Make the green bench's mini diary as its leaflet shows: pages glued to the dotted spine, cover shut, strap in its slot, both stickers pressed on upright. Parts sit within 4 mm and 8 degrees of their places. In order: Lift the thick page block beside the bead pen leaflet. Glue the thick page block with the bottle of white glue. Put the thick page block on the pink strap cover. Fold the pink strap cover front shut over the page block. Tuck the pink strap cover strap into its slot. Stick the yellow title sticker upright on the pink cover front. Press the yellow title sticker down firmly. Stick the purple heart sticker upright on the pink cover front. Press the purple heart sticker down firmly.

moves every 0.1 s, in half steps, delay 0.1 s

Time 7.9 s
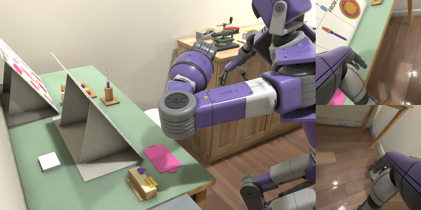C528 R590648575524597492407525527096t515488623i521606624m504606625r487607622e671619560 L525631477529595492595471486061t515505624i515402625m506456574r490460566e514594410

L478484395501486485500e547478379
L468486398504486489500e560488385
L462488402505486493500e568488392
L457488406508486496500
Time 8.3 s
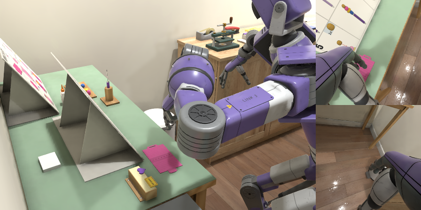C528 R590648575524597492407525527096t515488623i521606624m504606625r487607622e671619560 L519627452538592498592462496061t515505624i515402625m506456574r490460566e528587378

L448488406509484499500
L441490409510484501500
L437492414513486505500
L431494418516486508500
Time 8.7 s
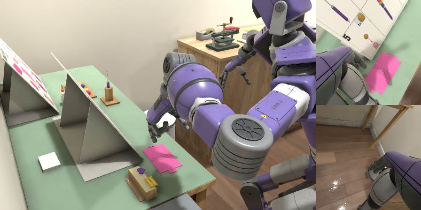C528 R591648575524597492407525527096t515488623i521606624m504606625r487607622e671619560 L508625435538592509592462503061t515505624i515402625m506456574r490460566e540585364

L429496424516484508500
L424498427518484510500
L420502432521484514500
L418506439522484516500
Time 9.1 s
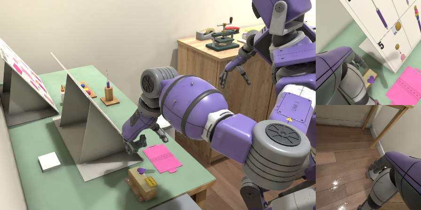C528 R591648575524597492407525527096t515488623i521606624m504606625r487607622e671619560 L492624419530592525594467508061t515505624i515402625m506456574r490460566e553583356

L412510443523484519500
L409514451524484521500
L411518458524482521500
L408522466526482524500
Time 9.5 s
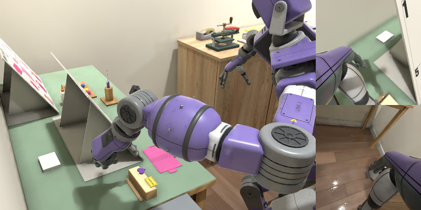C528 R591648575524597492407525527096t515488623i521606624m504606625r487607622e671619560 L471626408514588545596478515061t515505624i515402625m506456574r490460566e556583355

L411526477524482523500
L419530484522484521500e476518515
L428532494521484520500e471516517
L432530499521484520500
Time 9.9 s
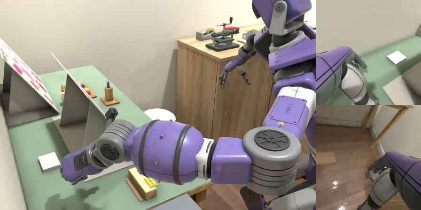C528 R590648575524597493407525527096t515488623i521606624m504606625r487607622e671619560 L452632403494580560597489524061t515505624i515402625m506456574r490460566e551587357

L435532503519486519500
L444530503516486516500
L456524506512490513500
L472516507510494508500
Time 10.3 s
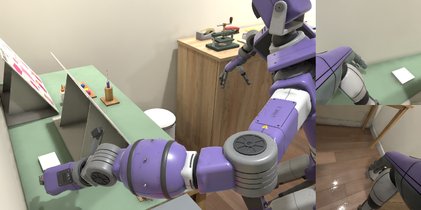C528 R590648575524597493407525527096t515488623i521606624m504606625r487607622e671619560 L438637402478570568594498533061t515505624i515402625m506456574r490460566e545592362

L488508504505496504500
hold
hold
L499502504t499498500i500501500
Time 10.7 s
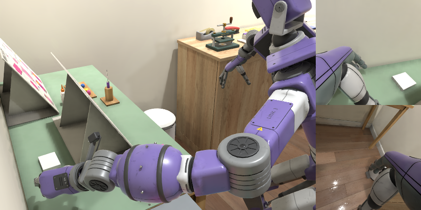C528 R591648575524597493407525527096t515488623i521606624m504606625r487607622e671619560 L435639403474567570594500535061t515505624i515402625m506456574r490460566e543595364

L491504520t499494500i500506500
L481508536498498499500t500494500
L471512551498494499500t500494501i500505501
L466514560498494499500t501481500i501518500m500500498r500500498
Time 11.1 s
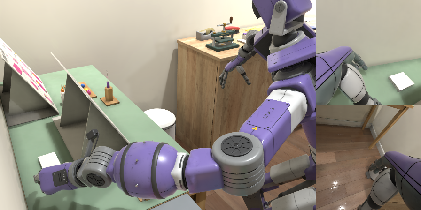C528 R591648575524597493407525527096t515488623i521606624m504606625r487607622e671619560 L433640408474568569593500536053t515500624i515408625m506456574r490460566e541596366

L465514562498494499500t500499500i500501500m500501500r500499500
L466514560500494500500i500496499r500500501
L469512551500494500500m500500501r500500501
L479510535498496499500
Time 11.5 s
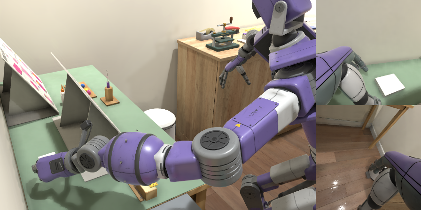C528 R590648575524597493407525527096t515488623i521606624m504606625r487607622e671619560 L424643423471568567592499540049t515497624i515409625m506457574r490460566e531599376

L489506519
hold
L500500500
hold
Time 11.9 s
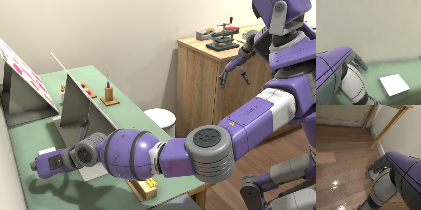C528 R591648575524597493407525527096t515488623i521606624m504606625r487607622e671619560 L423644425470568567591499541051t515498624i515408625m506456574r490460566e530600379

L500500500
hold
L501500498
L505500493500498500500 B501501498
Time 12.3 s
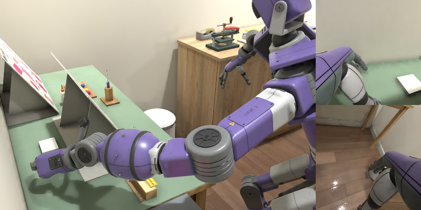C528 R590648575524597493407525527096t515488623i521606624m504606625r487607622e671619560 L423644426470568567591499541051t515498624i515408625m506456574r490460566e530600379

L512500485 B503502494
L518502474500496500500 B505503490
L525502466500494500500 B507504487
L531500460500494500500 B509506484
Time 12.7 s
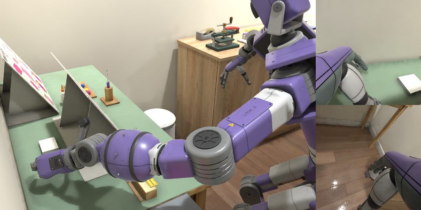C528 R591648575524597492407525529096t515488623i521606624m504606625r487607622e671619559 L423644425470568566591500541051t515498624i515408625m506456574r490460566e529599377

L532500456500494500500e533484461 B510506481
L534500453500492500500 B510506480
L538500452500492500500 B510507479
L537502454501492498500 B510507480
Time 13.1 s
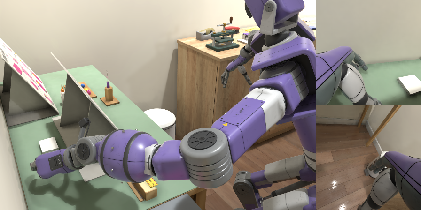C528 R593648576523597491409525534096t515488623i521606624m504606625r487607622e671619555 L423644425470568566591500541051t515498624i515408625m506456574r490460566e527597372

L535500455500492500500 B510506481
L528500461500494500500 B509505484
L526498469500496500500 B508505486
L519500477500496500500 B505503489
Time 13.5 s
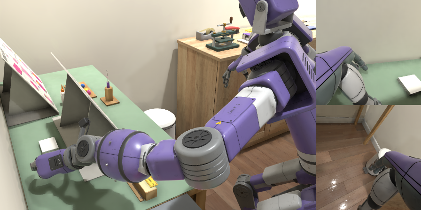C528 R594648576522597489411525539096t515488623i521606624m504606625r487607622e671619550 L423644425470568566591500542051t515498624i515408625m506456574r490460566e524594368

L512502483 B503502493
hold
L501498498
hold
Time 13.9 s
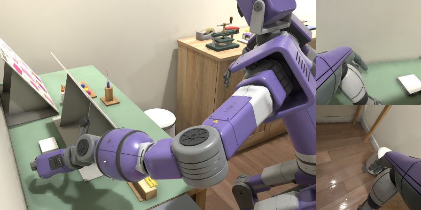C528 R595648576522597489412525540096t515488623i521606624m504606625r487607622e671619549 L423644425470568566591500541051t515498624i515408625m506456574r490460566e523593367

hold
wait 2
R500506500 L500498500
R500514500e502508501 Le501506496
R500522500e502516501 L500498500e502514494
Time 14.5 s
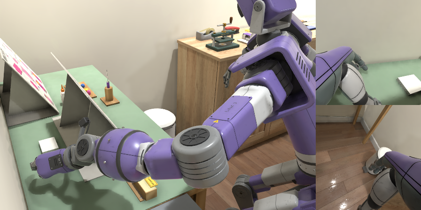C528 R595649576522597489412525540096t515488623i521606624m504606625r487607622e671619549 L423644425470568566591500541051t515498624i515408625m506456574r490460566e523592367

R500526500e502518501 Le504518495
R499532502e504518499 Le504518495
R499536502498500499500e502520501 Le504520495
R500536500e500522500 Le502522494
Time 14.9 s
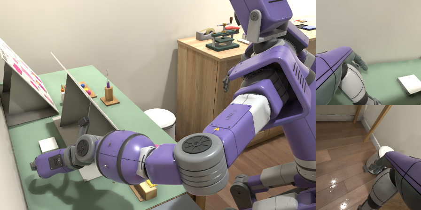C528 R595656576523597489412525540096t515488623i521606624m504606625r487607622e672623549 L423644425470569566591500541051t515498624i515408625m506456574r490460566e523596366

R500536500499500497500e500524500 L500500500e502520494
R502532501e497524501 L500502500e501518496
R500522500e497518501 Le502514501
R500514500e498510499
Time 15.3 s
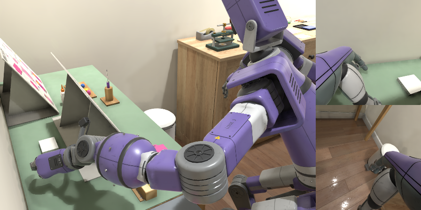C528 R595663576524596488412527540096t515488623i521606624m504606625r487607622e672628549 L423644425470568566591500541051t515498624i515408625m506456574r490460566e524600365

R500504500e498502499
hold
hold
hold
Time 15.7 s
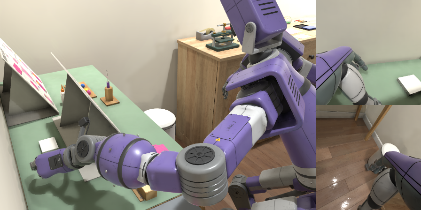C528 R595664576524596488412527540096t515488623i521606624m504606625r487607622e672629549 L423644425470568566591500541051t515498624i515408625m506456574r490460566e524601365

hold
L491502520502506501500
L482504540502514501500
L476506551502518501500
L473506554504518501500
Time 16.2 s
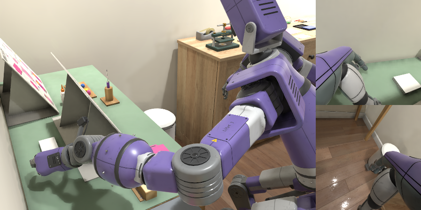C528 R595664576524596488412527540096t515488623i521606624m504606625r487607622e672629549 L421644430473568569593500536051t515498624i515408625m506456574r490460566e521603367

L471506558504520501500
L473506558504520501500
L476506551504518501500
L480504540502514501500
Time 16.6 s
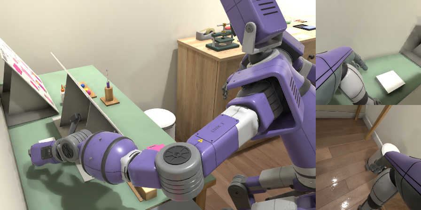C528 R595664576524596488412527540096t515488623i521606624m504606625r487607622e672629549 L416646443484566574598499522051t515498624i515408625m506456574r490460566e513608376

L490502522
L498500506
hold
hold
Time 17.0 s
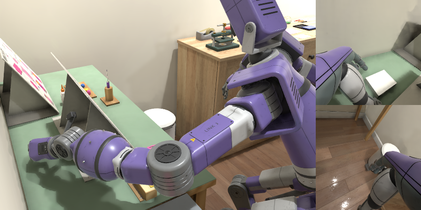C528 R595664576524596488412527540096t515488623i521606624m504606625r487607622e672629549 L413646448489565575599500516051t515498624i515408625m506456574r490460566e509610380

L494506511
L491510520
L489512524
L490512522
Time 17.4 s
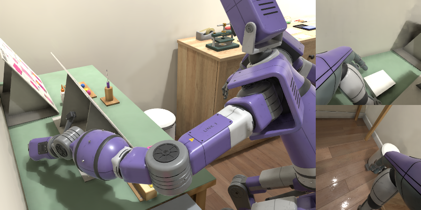C528 R595664576524596488412527540096t515488623i521606624m504606625r487607622e672629549 L412647450488565575599499516051t515498624i515408625m506456574r490460566e508611382

L494512517
L495512513
L497508508
hold
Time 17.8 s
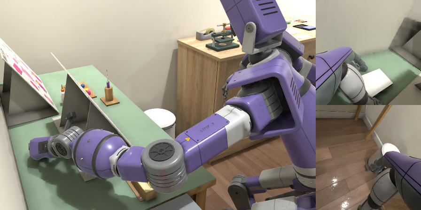C528 R595664576524596488412527540096t515488623i521606624m504606625r487607622e672629549 L411650454488565575599500516051t515498624i515408625m506456574r490460566e506613385

hold
Lt500497500i500504500
Lt500495500i500506500
Lt500495500i500506500
Lt500495500i500506500
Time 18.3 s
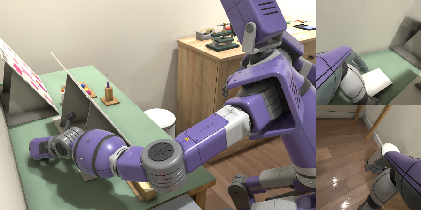C528 R595664576524596488412527540096t515488623i521606624m504606625r487607622e672629549 L411650455488565575599500516047t515496624i515412625m506456574r490460566e506613386

Lt500495500i500506500
Li500506500
Lt500496500i500505500
Lt500496500i500505500
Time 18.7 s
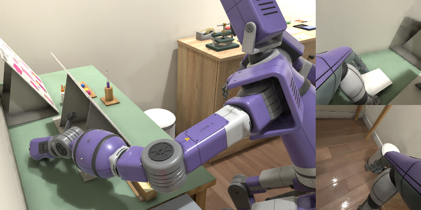C528 R595664576524596488412527540096t515488623i521606624m504606625r487607622e672629549 L411650455488565575599500516037t515490624i515419625m506456574r490460566e506613386

Lt500498500i500503500
Lt501490499i501510499m500500498r500500498
Lt501482498i502517497m500500497r500500497
Lt501480498i502520497m500500497r500500497
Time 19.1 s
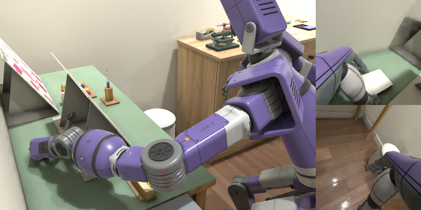C528 R595664576524596488412527540096t515488623i521606624m504606625r487607622e672629549 L411650455488565575599500516034t515488624i515422625m506456573r490460565e506613386

Lt501479497i502521496m500500497r500500497
Li502521496m500500497r500500497
Lm500500497
Lm500500497r500500497
hold
L501498498m500500497r500499497
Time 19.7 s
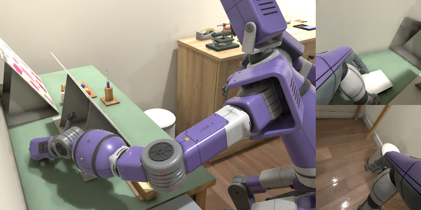C528 R595664576524596488412527540096t515488623i521606624m504606625r487607622e672629549 L411650455488565575599500516032t515487624i515423625m506456567r490460559e506613386

L503492492
L506486483t502479497m500500497r500499498
L513486470500498500500
L518488460500496500500
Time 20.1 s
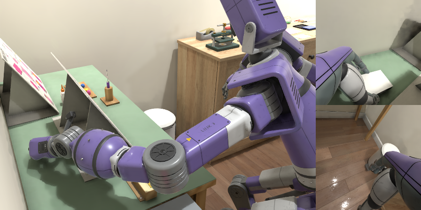C528 R595664576524596488412527540096t515488623i521606624m504606625r487607622e672629549 L412648452488565575599500516032t515487624i515423625m506456564r490459557e507612384

L525488447500494500500m500499499r500498499
L530488439502494501500
L535490436500494500500
L538488435500494500500
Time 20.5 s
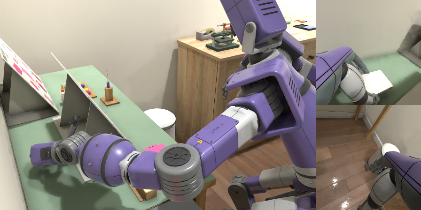C528 R595664576524596488412527540096t515488623i521606624m504606625r487607622e672629549 L418645438484565574598500521033t515487624i515423625m506455563r490457556e516607372

L540488434500492500500
L542488434500492500500
L551486429500492500500
L556486424501492498500
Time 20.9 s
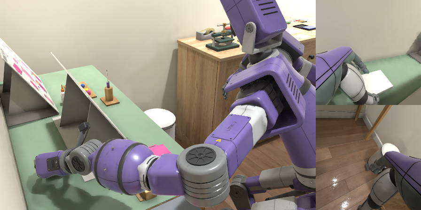C528 R595664576524596488412527540096t515488623i521606624m504606625r487607622e672629549 L426643425479565573596500527033t515487624i515423625m506455563r490457556e525601364

L559486423501490498500
L560486426500490500500e572450470
L560484426500490500500e574454475
L557486429500490500500e568462482
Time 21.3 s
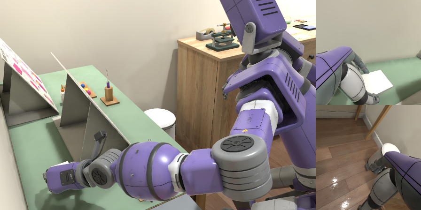C528 R595664576524596488412527540096t515488623i521606624m504606625r487607622e672629549 L439640407474565571594500534033t515487624i515423625m506455563r490457556e540590356

L544490448501494498500
L529494466501496498500
L514498484
hold
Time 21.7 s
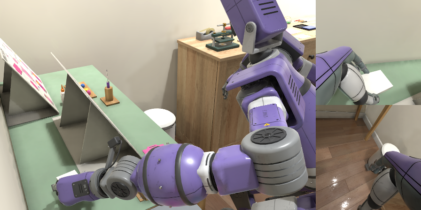C528 R595664576524596488412527540096t515488623i521606624m504606625r487607622e672629549 L447638396470565570592500539033t515487624i515423625m506455563r490457556e552584353

hold
hold
hold
R500496500
R500492500
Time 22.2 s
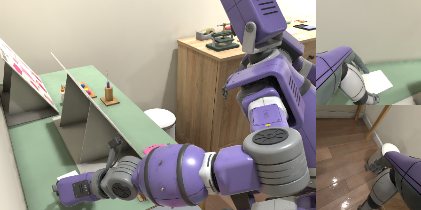C528 R595664576524596488412527540096t515488623i521606624m504606625r487607622e672629549 L447638396471565570592500539033t515487624i515423625m506455563r490457556e552584353

R500490500e499488504 Le496492501
R500486500e501484504 Le494486500
R500484500e501482503 L500502500e492484499
R500480500e499480502 Le492486499
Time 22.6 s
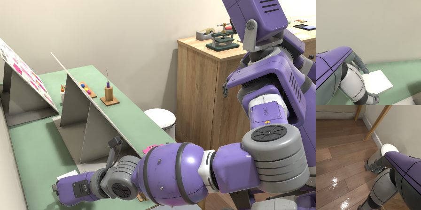C528 R595661576524596488412527540096t515488623i521606624m504606625r487607622e672627549 L447638397471565570592500539033t515487624i515423625m506455563r490457556e552582353

R500476500e499478504 L499502497e492484499
R500474500e501476504 Le491482501
R500472500e501474504 Le489480500
R500468500e501470504 Le489478500
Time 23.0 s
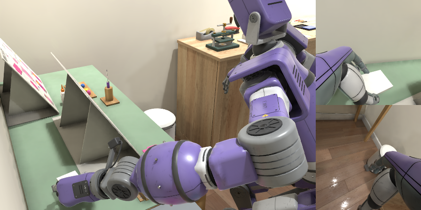C528 R595656576524596488412527540096t515488623i521606624m504606625r487607622e672622550 L447638396471565570592500539033t515487624i515423625m506455563r490457556e550579353

R500466500e501470504 Le489478500
R500464500e499468504 Le487476502
R500462500e499466504 Le487474502
R500460500e501464504 L500502500e486476504
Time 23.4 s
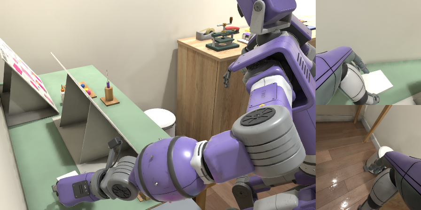C528 R595648576524596488412527540096t515488623i521606624m504606625r487607622e672616551 L447638396471565570592500539033t515487624i515423625m506455563r490457556e548574353

R500460500e501464504 Le486478504
R500464500e499468504 Le489480502
Re496484499 Le490484503
Re494494492 Le491482501
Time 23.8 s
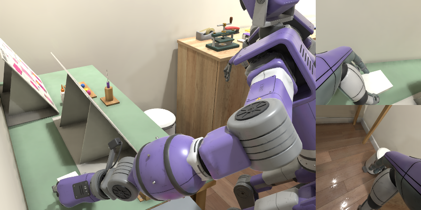C528 R595640576524596488412526540096t515488623i521606624m504606625r487607622e673608553 L447638397471565570592500539033t515487624i515423625m506455563r490457556e546571354

Re495496490 Le490482503
R499500502e495496490 Le490482503
Re495496490 Le490484503
Re495496490 Le490484503
Re495496490 Le490484503
Re495496490 Le490484503
Re495496490 Le490484503
Re495496490 Le490484503
Re495496490 Le490484503
Re494506494 L500500500e494490500
Re495496490 Le490484503
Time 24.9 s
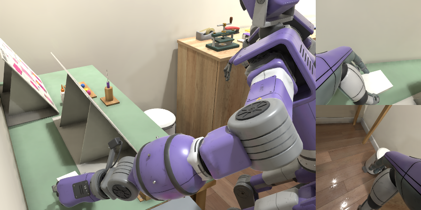C528 R595640577524596488412526540096t515488623i521606624m504606625r487607622e673608553 L447638396471565570592500539033t515487624i515423625m506455563r490457556e546571354

Le493490502
Le496494501
Le497492501
R500500500 L500500500
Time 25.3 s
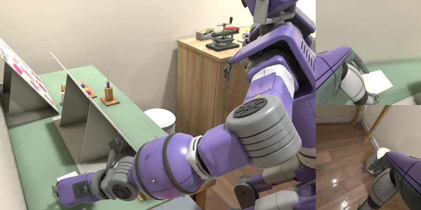C528 R595640577524596488412527540096t515488623i521606624m504606625r487607622e672608552 L447638396471565570592500539033t515487624i515423625m506455563r490457556e545570354

hold
hold
R500494500 L500494500
R500484500e500490500 L500482500e497478501
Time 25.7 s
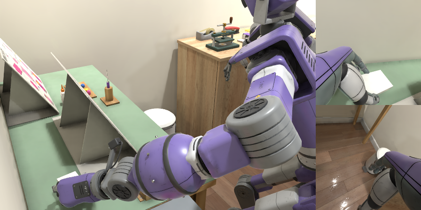C528 R595640577524596488412527540096t515488623i521606624m504606625r487607622e672608552 L447638396471565570592500539033t515487624i515423625m506455563r490457556e545570354

R500472500e500478500 L500470500e495462502
R500464500e499468502 L500462500e495454502
R500452500500500500500e498462506 L500452500e497448501
R499442502e497458508 L498440499499500502500e500444500
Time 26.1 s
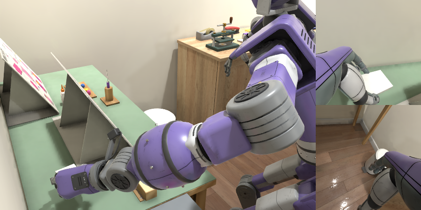C528 R595631577524596488412527540096t515488623i521606624m504606625r487607622e672602553 L447629397470565570592500539033t515487624i515423625m506455563r490457556e545560354

R499442502e497458508 L498440499e502446501
R498448499499500502500e498460506 L499448502e502450501
R498454499e499462504 L500454500e500454500
R500458500e499462504 L500456500e500458500
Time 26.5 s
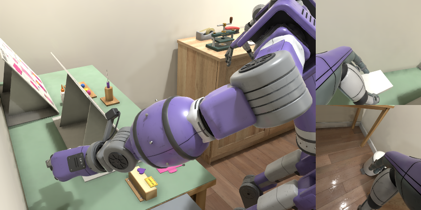C528 R594620577523597488412526540096t515488623i521606624m504606625r487607622e671595554 L447618397470565570592500539033t515487624i515423625m506455563r490457556e545551354

R500458500e499464504 L500458500502500501500e501460498
R500454500502500501500e499460504 L500454500e503458499
R500458500e501462503 L500456500e501460498
R500460500e499462502 L500458500e501460498
